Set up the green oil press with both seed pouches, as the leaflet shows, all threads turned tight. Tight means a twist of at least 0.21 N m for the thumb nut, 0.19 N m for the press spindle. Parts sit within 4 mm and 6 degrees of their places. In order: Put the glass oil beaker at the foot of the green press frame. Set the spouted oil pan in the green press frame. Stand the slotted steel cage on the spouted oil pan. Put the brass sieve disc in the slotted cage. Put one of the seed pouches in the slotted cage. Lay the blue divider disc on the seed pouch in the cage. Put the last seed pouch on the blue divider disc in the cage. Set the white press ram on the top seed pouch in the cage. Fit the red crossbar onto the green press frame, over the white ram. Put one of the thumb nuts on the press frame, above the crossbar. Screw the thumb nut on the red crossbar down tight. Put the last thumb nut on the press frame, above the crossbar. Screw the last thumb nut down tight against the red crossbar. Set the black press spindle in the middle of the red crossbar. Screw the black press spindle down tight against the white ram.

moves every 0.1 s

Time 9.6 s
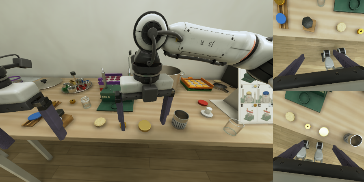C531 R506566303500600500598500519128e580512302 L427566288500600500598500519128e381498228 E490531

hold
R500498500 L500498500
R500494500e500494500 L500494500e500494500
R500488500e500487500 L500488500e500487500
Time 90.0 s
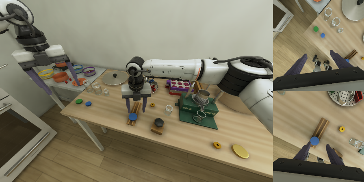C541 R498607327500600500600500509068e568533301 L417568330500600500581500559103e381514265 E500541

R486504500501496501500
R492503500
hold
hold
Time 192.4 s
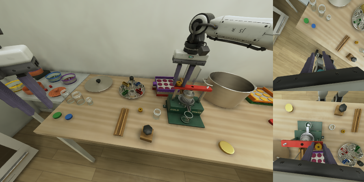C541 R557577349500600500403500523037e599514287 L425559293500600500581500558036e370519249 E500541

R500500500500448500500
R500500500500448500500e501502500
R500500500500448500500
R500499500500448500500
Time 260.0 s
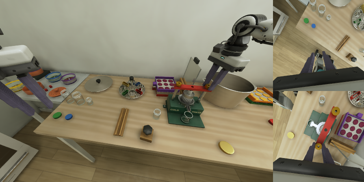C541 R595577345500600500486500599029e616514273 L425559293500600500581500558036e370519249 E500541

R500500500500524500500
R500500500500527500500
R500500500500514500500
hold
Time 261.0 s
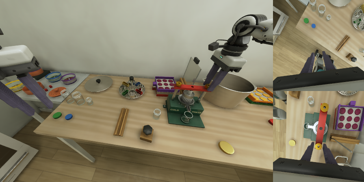C541 R595577345500600500513500599040e616514273 L425559293500600500581500558036e370519249 E500541

hold
R499494500500500500524
R499484499
R490482495500497500500
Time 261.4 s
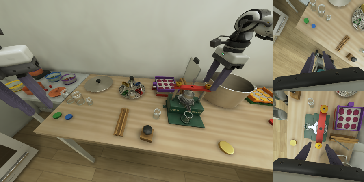C541 R594573344500600500513500599064e616513273 L425559293500600500581500558036e370519249 E500541

R476490487500492500500
R465496480500488500500
R458497477500485500500e500492495
R454498475500484500500
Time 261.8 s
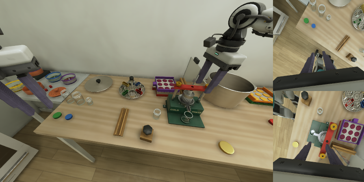C541 R578571335500600501493499600064e616510271 L425559293500600500581500558036e370519249 E500541

R454500474499484500500
R454503474499484501500
R454507474499484501500
R455512475500484501500
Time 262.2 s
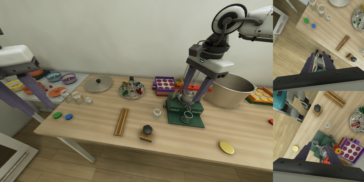C541 R558573323501600500469500595064e614508272 L425559293500600500581500558036e370519249 E500541

R456517476500484501500
R458521476499484500500e485498513
R459525477499484500500e482498515
R461527478499484501500
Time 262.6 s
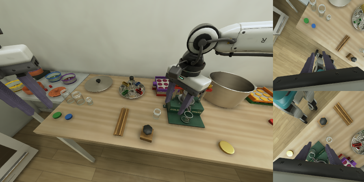C541 R539582313501600500447500585064e607506278 L425559293500600500581500558036e370519249 E500541

R462529479500484501500
R465529481500485501500
R468526482500486501500
R472522484500488501500
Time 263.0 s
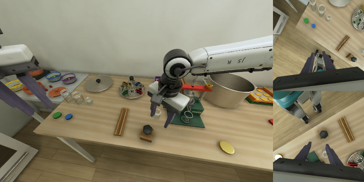C541 R524595304500600500429500570064e596509287 L425559293500600500581500558036e370519249 E500541

R476519487500490501500
R481515490500492500500
R486511492500494500500
R491507495500496501500
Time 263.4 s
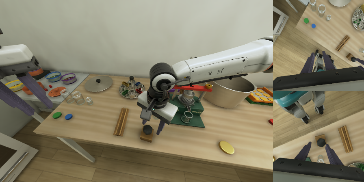C541 R517601300500600500421500562064e588512292 L425559293500600500581500558036e370519249 E500541

hold
hold
R500500500
hold
hold
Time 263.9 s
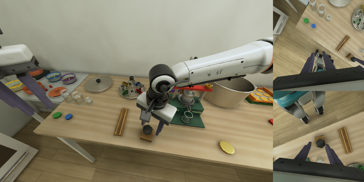C541 R516601299500600500421500561064e588512292 L425559293500600500581500558036e370519249 E500541

R497504503
R494507506
R494508505
R496509503
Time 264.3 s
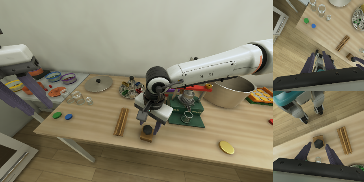C541 R514604301500600500421500561064e586514293 L425559293500600500581500558036e370519249 E500541

R499511502
R500514501
R500513500
R500510500
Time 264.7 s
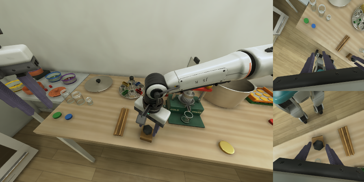C541 R514609302500600500421500561064e584516295 L425559293500600500581500558036e370519249 E500541

R500506500
hold
R500500500
R500500500500500500474
hold
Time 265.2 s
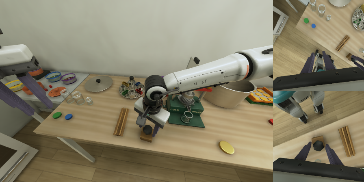C541 R514611302500600500421500561064e584517295 L425559293500600500581500558036e370519249 E500541

hold
hold
hold
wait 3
R500488499e500490497
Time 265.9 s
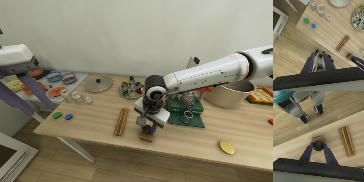C541 R514610301500600500421500561044e584517295 L425559293500600500581500558036e370519249 E500541

R500475500
R501466501500501500500
R504463503500503499500
R512461509500508499500
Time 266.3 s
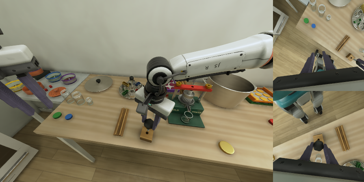C541 R515595303500600500423500564044e586510292 L425559293500600500581500558036e370519249 E500541

R520461514499512500500
R527461518499514500500
R531462522500515500500
R532464523500515500500
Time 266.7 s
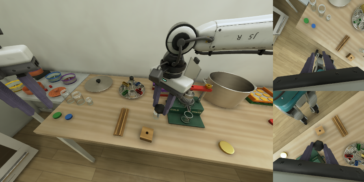C541 R527578311499600500439500579044e596505285 L425559293500600500581500558036e370519249 E500541

R533466524500515499500
R535468525500516499500
R537471526501516499500
R539476528501515499500
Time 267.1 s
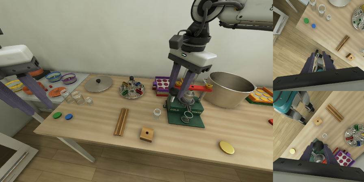C541 R543564323500600500460500591044e603503279 L425559293500600500581500558036e370519249 E500541

R541480529500515500500e507497492
R542485530500515500500
R542489530501515499500
R539494528501514499500
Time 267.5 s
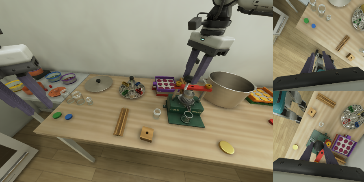C541 R561558336499600500482500598044e606502277 L425559293500600500581500558036e370519249 E500541

R535497525500512499500
R530499522500510499500
R525500518501509499500
R519500514501507500500
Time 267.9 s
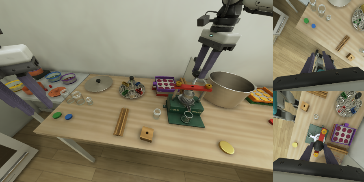C541 R574558345500600500497500600044e605504278 L425559293500600500581500558036e370519249 E500541

R514500510500505500500
R507500505
hold
R500499500501500499500
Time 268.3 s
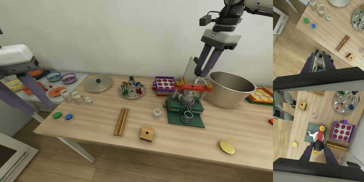C541 R576558347500600500500500600044e604505279 L425559293500600500581500558036e370519249 E500541

hold
R500500500
hold
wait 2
R499504500
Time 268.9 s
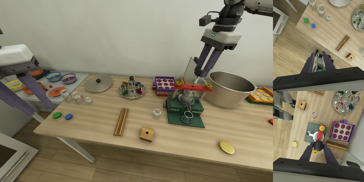C541 R576558347500600500500500600044e605505279 L425559293500600500581500558036e370519249 E500541

R499509500
R499512500
R499511500
R500509500
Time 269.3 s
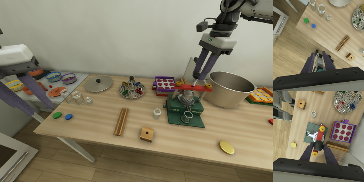C541 R576562347500600500500500600044e606506279 L425559293500600500581500558036e370519249 E500541

R500507500
R500506500
R500505500
R500504500
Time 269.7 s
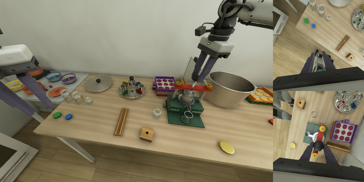C541 R576565347500600500500500600044e606508279 L425559293500600500581500558036e370519249 E500541

R500504500
hold
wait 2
R500501500500500500510
hold
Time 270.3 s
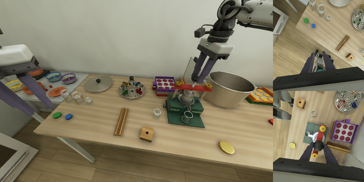C541 R576566347500600500500500600044e607508279 L425559293500600500581500558036e370519249 E500541

hold
hold
hold
hold
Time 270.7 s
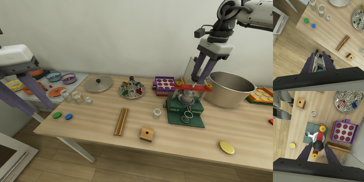C541 R576566347500600500500500600054e607508279 L425559293500600500581500558036e370519249 E500541

R500499500500489500500
R500499500500468500500
R500500500500454500500e501502501
R499500500500450500500
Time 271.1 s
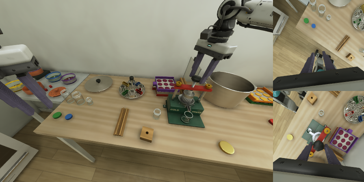C541 R576566347500600500460500592054e607509279 L425559293500600500581500558036e370519249 E500541

R500500500500449500500
R500500500500449500500
R500500500500449500500
R500500500500449500500
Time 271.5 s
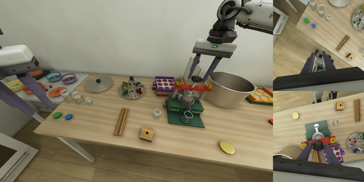C541 R576566347500600500407500537054e608511280 L425559293500600500581500558036e370519249 E500541

R500501500500450500500e500501501
R500500500500450500500
R500499500500449500500
R500500500500449500500
